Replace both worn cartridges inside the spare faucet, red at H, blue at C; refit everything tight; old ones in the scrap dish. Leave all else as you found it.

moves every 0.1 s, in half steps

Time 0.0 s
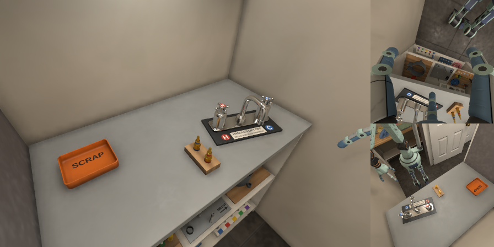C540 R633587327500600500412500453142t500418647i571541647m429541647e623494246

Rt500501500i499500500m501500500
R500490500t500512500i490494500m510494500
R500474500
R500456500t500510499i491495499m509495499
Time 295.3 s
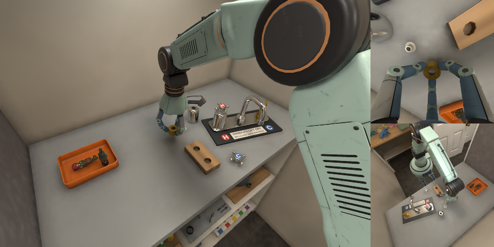C540 R499609374500600500456500410030t500477646i520511646m479512646e540512306

R566428524
R580434529
R586442530
R589446531
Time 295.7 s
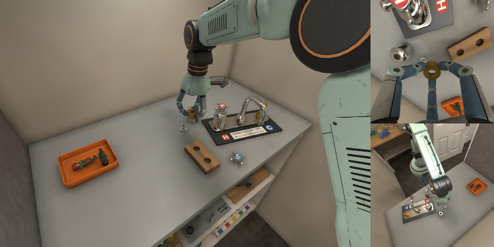C540 R516595380499600500456499410030t500477646i520511646m479512646e548507303

R589450531
R591454534
R593458534
R593460534
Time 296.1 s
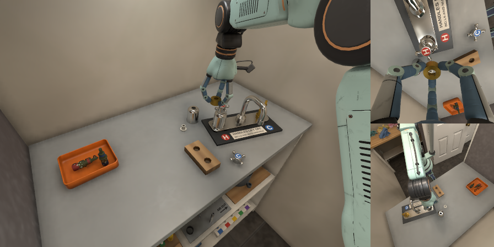C540 R536585387499600500456499410030t500477646i520511646m479512646e555505304

R597464535
R595468535
R596472537
R598476537
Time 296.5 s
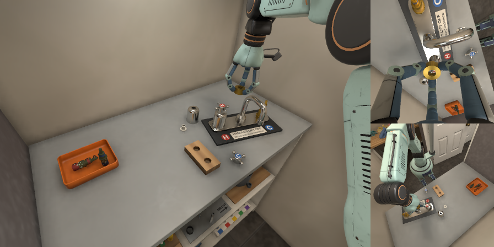C540 R557578395499600499456499410030t500477646i520511646m479512646e562507308

R601484536
R599490535
R598504537
R596520537
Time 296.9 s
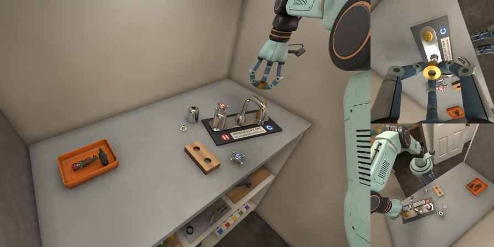C540 R579577403499600499456499410030t500477646i520511646m479512646e570512316

R578544529
R555560520
R530554513
R511540504i480491490m520489490
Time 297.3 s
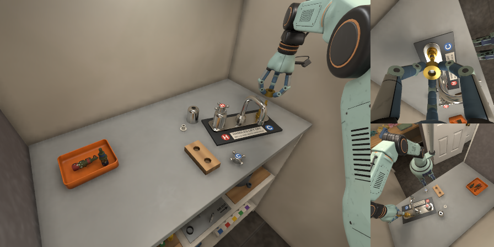C540 R590588407499600499456499410030t500477646i520511646m479512646e576517322

R502522500
R498510500
hold
hold
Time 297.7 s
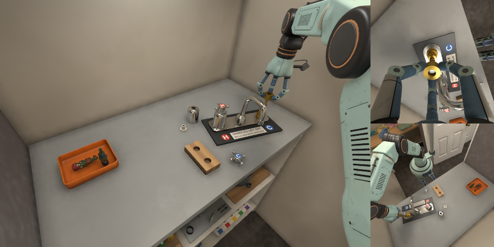C540 R590591407500600499456499410030t500477646i519511646m479512646e575518322

R500500500
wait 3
R500518498
R500536498502500498500
R500546500
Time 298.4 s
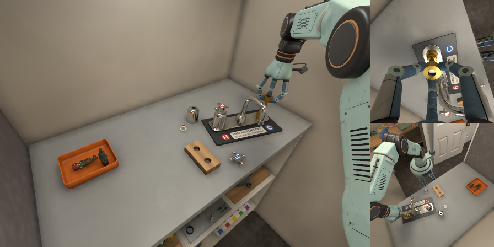C540 R590595407500600500456500410030t500477646i519511646m479512646e575518322

R500546500500500500500
R500536500
R500526500
R500518500
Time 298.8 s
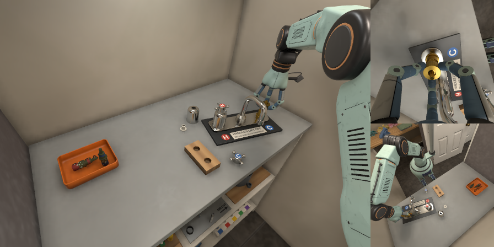C540 R590603407500600500456500410030t500477646i519511646m479512646e575519323

R500516500
R500510500
R500504500
Rt500515493i481489490
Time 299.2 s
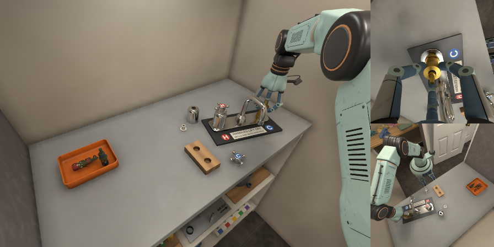C540 R590605407500600500456500410030t500477646i519511646m479512646e575520324

hold
R500500500500504500500
R500502500500522500500
R500502500500546500500
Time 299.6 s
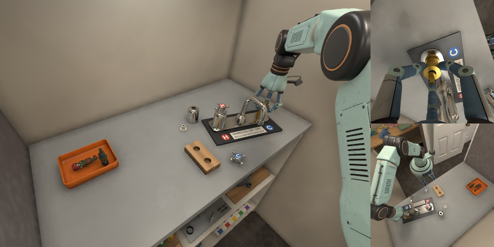C540 R590605407500600500445500416030t500478645i520511646m479512646e575520324

R500502500500576500500
R500502500500598500500
R500502500500608500500
R500502500500608500500
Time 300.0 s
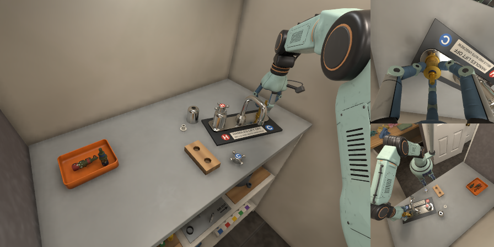C540 R590605407500600501403501474030t500478645i520511646m479513646e575519324

R502502502500610500500
R502502502500610502500i480491491
R502502502500610502500
R502502502498610500500
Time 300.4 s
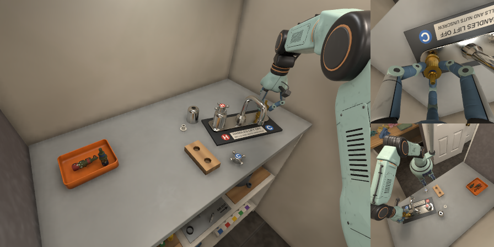C540 R590605407500600500415500553030t500478645i521511647m480513646e575520324

R502502502498610500500
R502502500500612500500i478491489m518487490
R502502500500610500500
R502502502500610500500
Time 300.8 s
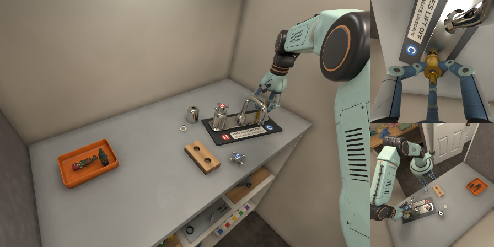C540 R589605407500600500472500596030t500478645i521511646m480513646e575520324

R502502502500610500500
R502502500500612500500
R504502501500612500500
R504502501500610500500
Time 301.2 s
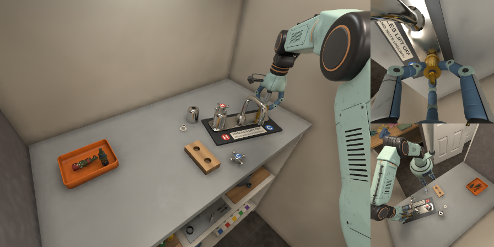C540 R589605407500600500560500580030t500477645i521511646m480512646e575520324

R504502501500610500500i478492490
R504502501500610500500
R504502501500610500500
R502502498500610500500
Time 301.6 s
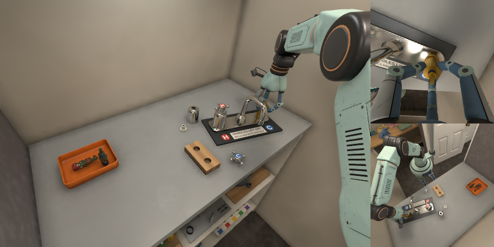C540 R589605407500600500600500509030t500477645i520511646m479512646e575520324

R502502498500610500500
R502502498500612500500
R502502498498612500500
R502502498498612500500
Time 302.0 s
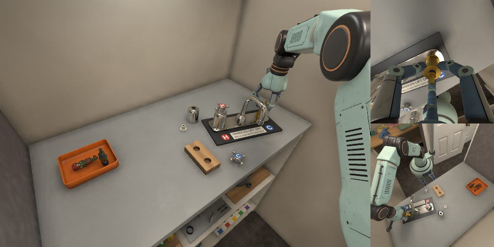C540 R590606407500600500574500433030t500477645i520511646m479512646e575520324

R502502498500610500500
R502502498500606500500
R500502498500586500500
R500502500500562500500t500512495i484494493m515492493
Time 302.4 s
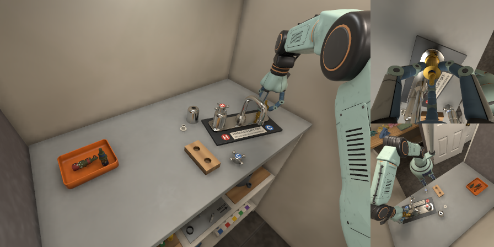C540 R590606407500600500513500401030t500477645i519511646m479511646e575520324

R500502500500530500500t500504499i495498498m505497498
R500502500500498500500t500499500i501500500m499500500
R500502500500452500500t500497500i503501500m498501500
R500502500500414500500t500496500i503502500m497502500
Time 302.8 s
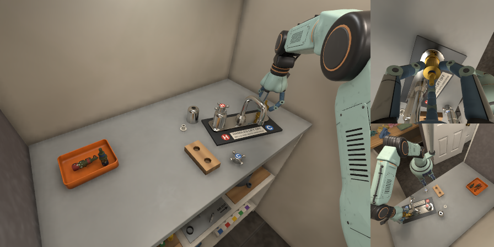C540 R590606407500600500528500404036t500474646i521512646m476512646e575520324

R500502500500398500500
R500500500500394500500t500499500i502501500
R500500500500394500500t500499500i503502500
R500500500500394500500t500498500
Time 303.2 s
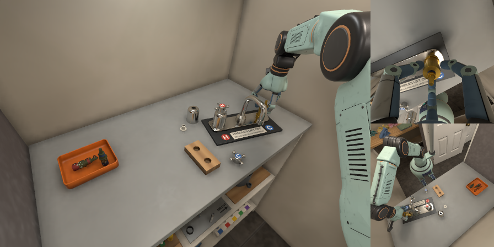C540 R590606407500600500588500453041t500472646i524514646m475514646e575520324

R500500500500396500500m499501500
R500500500500396500500t500499501
R500500500500394500500t500499501
R500500500500394500500
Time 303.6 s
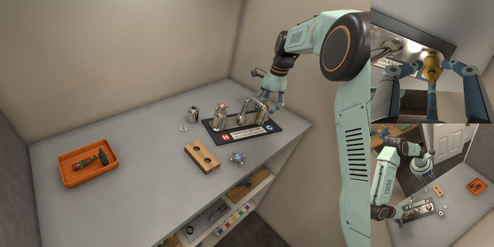C540 R590606407500600500595500530044t500470647i526515647m474515646e575520324

R500500500500394500500
R500500500500396500500
R500500500500394500500
R500500500500394500500
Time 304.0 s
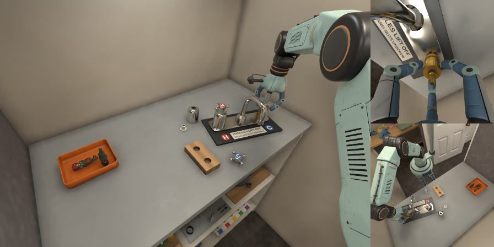C540 R590606407500600500546500589044t500470647i526515647m474515646e575520324

R500500500500396500500
R500500500500394500500
R500500500500394500500
R500500500500394500500
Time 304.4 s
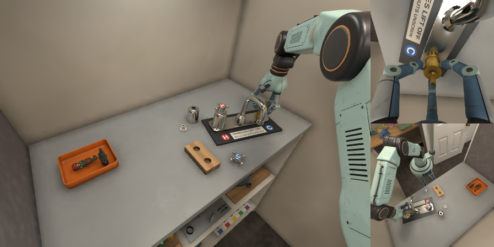C540 R590606407500600500469500595044t500470647i526515647m474515646e575520324

R500500500500396500500
R500500500500396500500
R500500500500394500500
R500500500500394500500
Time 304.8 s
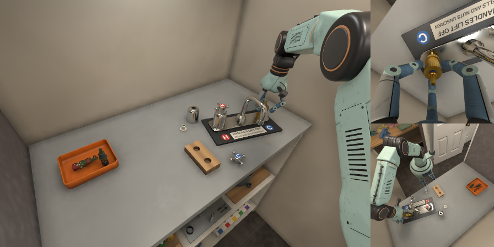C540 R590606407500600500411500545044t500470647i526515647m474515646e575520324

R500500500500394500500
R500500500500398500500t500506500i496497500m504498500
R500500500500422500500
R500500500500450500500t500506500i496498500
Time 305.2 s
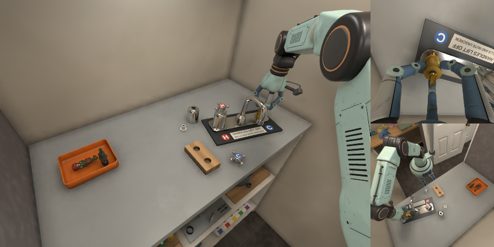C540 R590606407500600500402500481036t500475647i523513647m477513646e575520324

R500500500500476500500t500506500i496498500m504498500
R500500500500492500500t500506500i499500500m504498500
Rt500503499i496497499m503498499
Rt500509496i488493495m511494495
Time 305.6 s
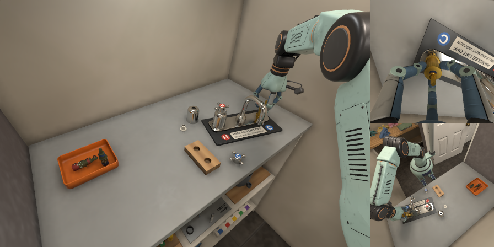C540 R590606407500600500403500474033t500477647i522513647m478513647e575520324

R500500500500504500500t500512494i484490492m515492493
R500500500500522500500
R500500500500546500500i486492493
R500500500500576500500m514491493
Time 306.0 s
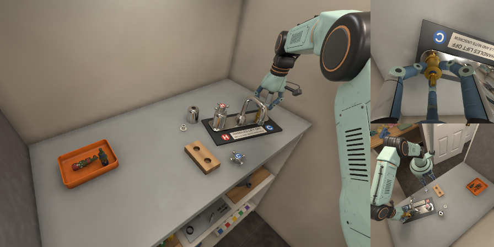C540 R590606407500600500400500499031t500478647i521512646m479513646e575520324

R500500500500598500500i485492493
R500498502500606500500t500512494i483492492m515490492
R500498502500610500500t500513494i482491491m516489492
R500500502500610500500t500515493i480491490m517488491
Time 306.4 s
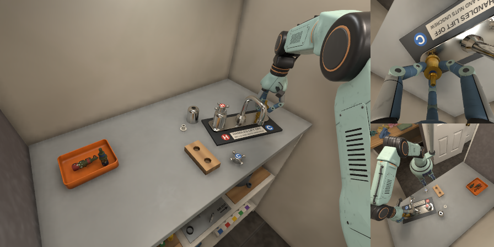C540 R590606407500600500429500571031t500478646i521511646m479512646e575520324

R500498502500610500500i479490489m518488490
R502498502500610500500i479491489
R502498502500610500500t500516493
R502498502500610500500
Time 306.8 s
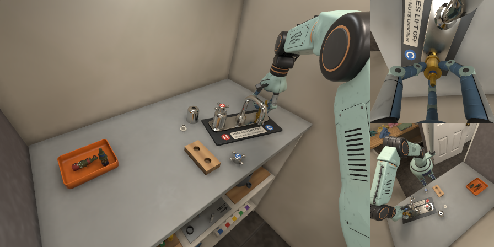C540 R589606407500600500504501600030t500478646i521511646m479512646e575520324

R502498502500610500500
R503498503500610500500
R504498501500612500500
R504498501500612498500
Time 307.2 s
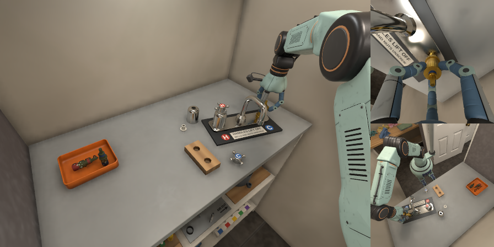C540 R589606407499600500576501565030t500478647i521511646m479512646e575520324

R504498501500610498500
R504498501500610500500
R504498501500610500500
R504498499500610500500
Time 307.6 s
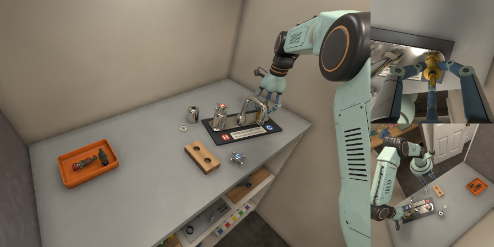C540 R589606407500600500599500487030t500478647i520511646m479511646e575520324

R504498499500608500500i480492490m518489491
R504498499500610500500
R502498498500612500500
R502498498500610500500
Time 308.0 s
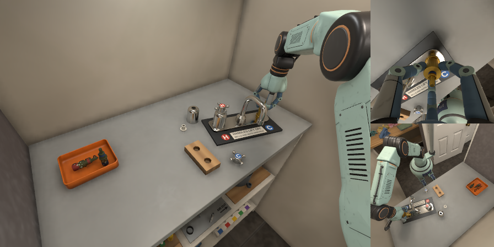C540 R589606407499600501558501419030t500478647i520511646m478511646e575520324

R502498498498606500500
R502498498498586500500
R500498498500562500500t500513494i485493493m515492493
R500498498500530500500t500504498i495498498m505497498
